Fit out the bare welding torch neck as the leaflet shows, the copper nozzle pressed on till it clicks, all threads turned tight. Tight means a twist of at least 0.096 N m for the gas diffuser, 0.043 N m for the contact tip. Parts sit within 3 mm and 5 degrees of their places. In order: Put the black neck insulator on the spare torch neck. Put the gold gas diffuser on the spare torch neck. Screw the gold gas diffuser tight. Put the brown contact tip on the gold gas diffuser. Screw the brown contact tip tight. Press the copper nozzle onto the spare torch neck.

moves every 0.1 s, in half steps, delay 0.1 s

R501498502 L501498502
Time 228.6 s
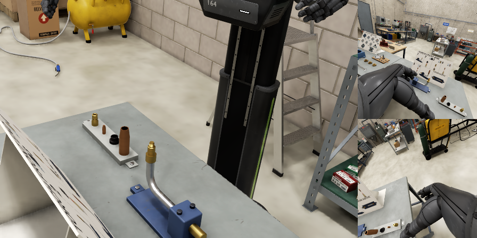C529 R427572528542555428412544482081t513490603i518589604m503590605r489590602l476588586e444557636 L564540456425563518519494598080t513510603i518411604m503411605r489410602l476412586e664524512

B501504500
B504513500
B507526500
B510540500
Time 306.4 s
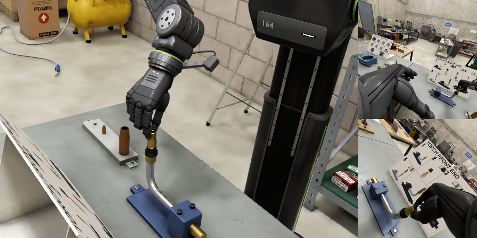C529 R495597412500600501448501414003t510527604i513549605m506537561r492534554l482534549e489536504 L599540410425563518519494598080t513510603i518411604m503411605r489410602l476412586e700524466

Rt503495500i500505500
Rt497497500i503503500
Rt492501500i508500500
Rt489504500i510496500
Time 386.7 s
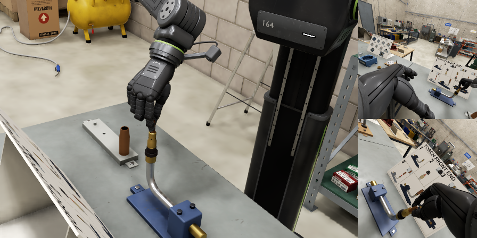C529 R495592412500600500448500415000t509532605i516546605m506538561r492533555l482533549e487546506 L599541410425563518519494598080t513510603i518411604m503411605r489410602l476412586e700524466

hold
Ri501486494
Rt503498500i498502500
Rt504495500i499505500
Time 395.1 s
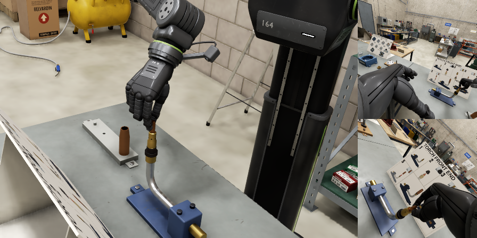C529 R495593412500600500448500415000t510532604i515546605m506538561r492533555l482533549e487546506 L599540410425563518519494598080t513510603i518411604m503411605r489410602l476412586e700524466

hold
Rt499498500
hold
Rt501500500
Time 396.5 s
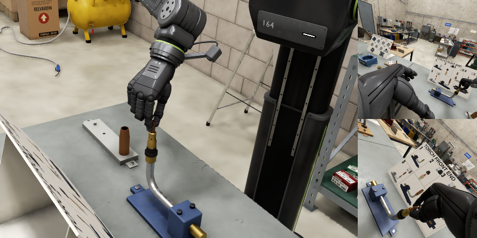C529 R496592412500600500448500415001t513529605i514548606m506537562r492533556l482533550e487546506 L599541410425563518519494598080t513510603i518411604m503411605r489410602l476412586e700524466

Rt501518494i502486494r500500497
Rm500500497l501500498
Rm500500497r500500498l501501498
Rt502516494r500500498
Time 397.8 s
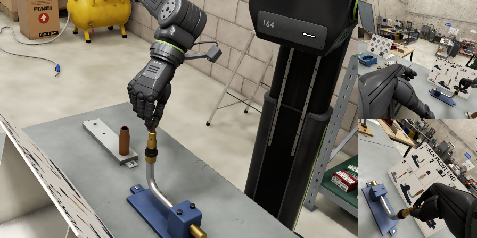C529 R496592412500600500448500415000t512531605i513547605m506538553r492535547l482535543e487546506 L600540410425563518519494598080t513510603i518411604m503411605r489410602l476412586e700524466

Rr499501499
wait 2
Rt501509497i501491497m500500501r500499501l500500501
Rt500497500i500503500m500500502r501499502
Rt499495500i501505500r501499503l500499502
Rt496497500i504503500m500500502
Rt493501500i507500500m500500502r500500502
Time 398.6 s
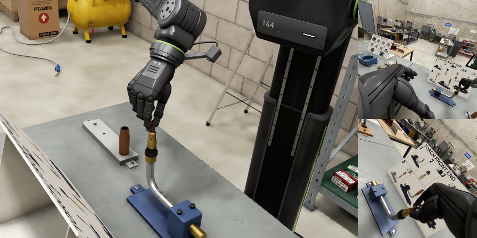C529 R496592412500600500448500415004t512527605i514550605m506538554r492534549l482534544e487546506 L599541410425563518519494598080t513510603i518411604m503411605r489410602l476412586e700524466

Rt492504500i508497500l501500501
Rt494505500i505495500m500500502l501500501
Rt501507500i500493499r500500501
Rt508512498i495488496l500500501
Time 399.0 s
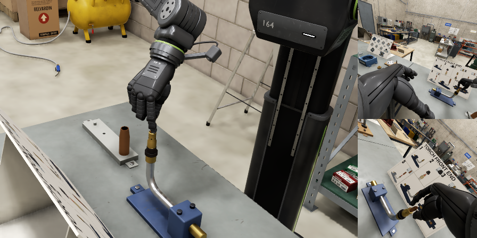C529 R496592412500600500448500415000t503531605i522547605m506538557r492534551l482534545e487546506 L599541410425563518519494598080t513510603i518411604m503411605r489410602l476412586e700524466

Rt512514497i494485495r500500501
Rt513508498i496491497
Rt513509498i499492497
Rt513510497i501492497m500500501
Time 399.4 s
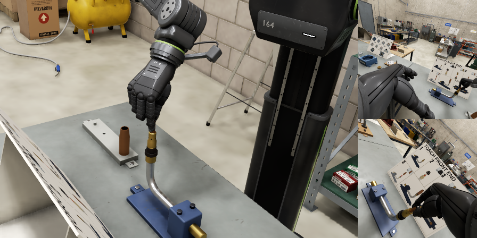C529 R496592412500600500448500415000t507533605i516545606m506538557r492534552l482534546e487546506 L600541409425563518519494598080t513510603i518411604m503411605r489410602l476412586e700524466

Rt512512496i500490496r500500501
Rt511513495i499488494l500500501
Rt510513494i499486493
Rt509514494i499485493
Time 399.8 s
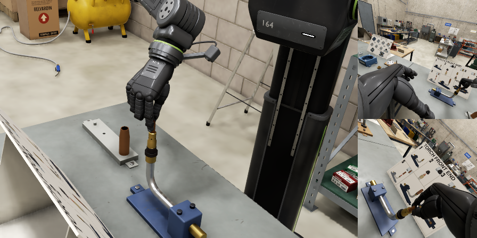C529 R495593412500600500448500415000t509534604i515546605m506538558r492534553l482534547e487546506 L599540410425563518519494598080t513510603i518411604m503411605r489410602l476412586e700524466

hold
hold
Rt503495501i500503501
Rt503491501i499507500
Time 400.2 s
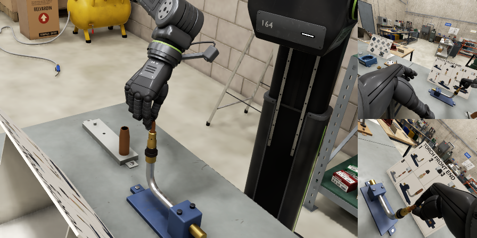C529 R494593412500600500448500415000t510536603i514544605m506538558r492534553l482534547e486546506 L599540410425563518519494598080t513510603i518411604m503411605r489410602l476412586e700524466

Rt503491501i499507500
Rt500494501i502504500
Rt495499500i506501500
Rt491503500i508497500
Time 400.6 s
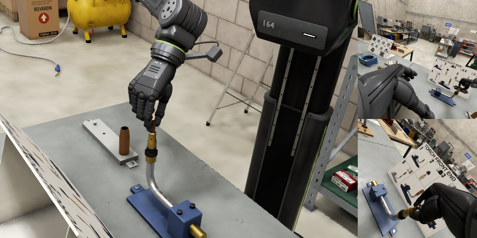C529 R496592412500600500448500415006t511526605i516551605m506538558r492534553l482534547e487546506 L600541410425563518519494598080t513510603i518411604m503411605r489410602l476412586e700524466

Rt492505500i507496500
Rt498507500i503494500
Rt506510499i498490498
Rt512514497i495486495
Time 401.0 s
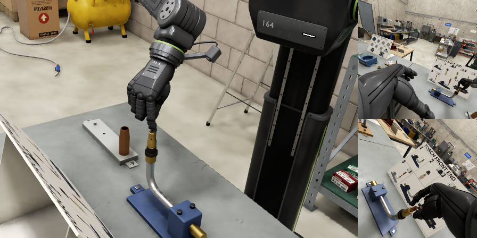C529 R496593412500600500448500415000t505533605i522544605m506538558r492534553l482534547e487546506 L599541410425563518519494598080t513510603i518411604m503411605r489410602l476412586e700524466

Rt513509498i495489496
hold
hold
Rt512511496
Rt512512496i498489495
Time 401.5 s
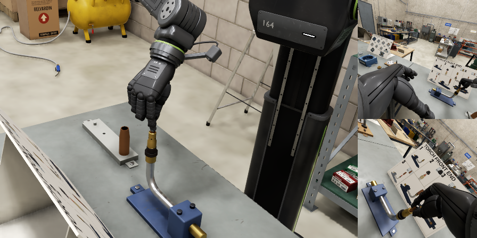C529 R496592412500600500448500415000t507533605i518545606m506538558r492534553l482534547e487546506 L599541410425563518519494598080t513510603i518411604m503411605r489410602l476412586e700524466

Rt512513495i499488494
Rt511514494i499487493
Rt511515494i499486494
Ri499486494
Rt507514495
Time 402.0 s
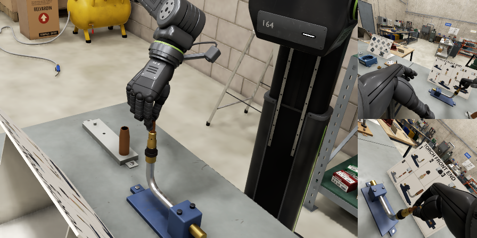C529 R495593412500600500448500415000t510536603i514545605m506538558r492534553l482534547e487546506 L599541410425563518519494598080t513510603i518411604m503411605r489410602l476412586e700524466

Rt504505498i501492497
Rt503492501i500503499
Rt504486502i499507500
hold
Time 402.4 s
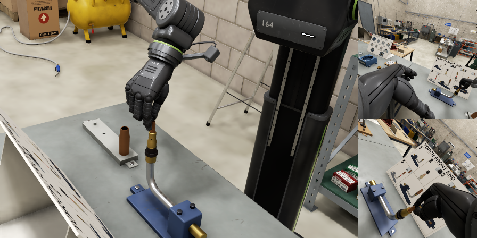C529 R495593412500600500448500415000t509536602i514546605m506538558r492534553l482534547e487546506 L599541410425563518519494598080t513510603i518411604m503411605r489410602l476412586e700524466

Rt504493502
hold
Ri500501500
hold
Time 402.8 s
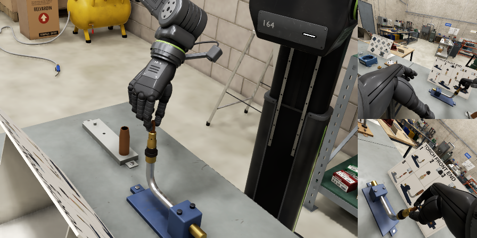C529 R496592412500600500448500415006t513526605i513551605m506538558r492534553l482534547e487546506 L600541410425563518519494598080t513510603i518411604m503411605r489410602l476412586e700524466

Rm500500502r500500501l500500501
Rr499500502l500499503
Ri500501501r499500503
Rt500499500m499500501l500500501
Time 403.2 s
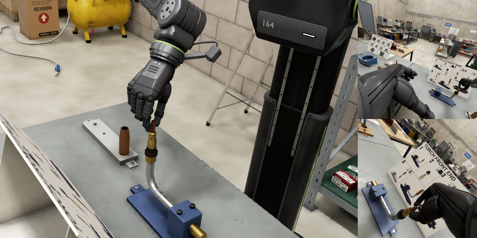C529 R496592412500600500448500415007t513526605i513552606m506538560r492534555l482533550e487546506 L600540410425563518519494598080t513510603i518411604m503411605r489410602l476412586e700524466

R501498504i500501500r500500501l500500501
R501498504500502500500
Rm500499501
R501498504
hold
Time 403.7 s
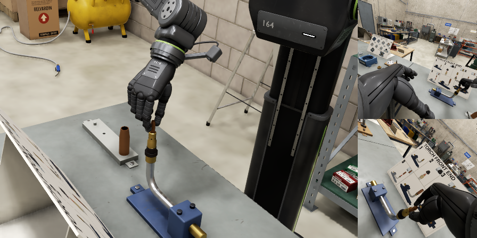C529 R496592412500600500447500415007t513525605i513553605m505537561r492534556l482533550e487546506 L599541410425563518519494598080t513510603i518411604m503411605r489410602l476412586e700524466

Rm500499501
hold
Rt500505500i500497500
Rt500506499i500496500
Rt500506499i500496500
Rt500505500i500495500
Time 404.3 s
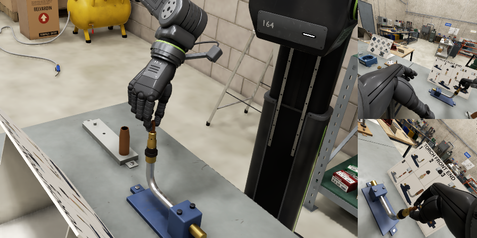C529 R496592412500600500447500415002t513529605i513551605m505536562r492534556l482533550e487546506 L599541410425563518519494598080t513510603i518411604m503411605r489410602l476412586e700524466

Rt500499500i500498500
Rt501506498i501493498m500500499r500500499l500500499
Rt501512495i502488495m500500497r500500497l500500498
Rt502516494i503485493l501500498
Rm500500497l501500498
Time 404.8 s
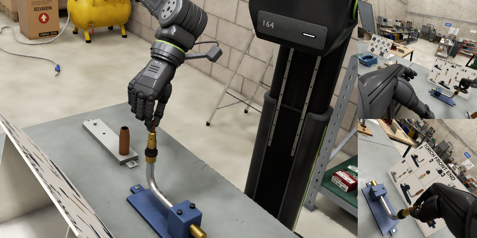C529 R496592412500600500447500415000t513531604i513548605m505536561r492534554l482533549e487546506 L599541410425563518519494598080t513510603i518411604m503411605r489410602l476412586e700524466

Rt502516494i503485494m500500497r500500498l501500498
Rr500500498
Rm500500497r500500498l500500498
hold
Ri500484493m500500497r500500498l500500498
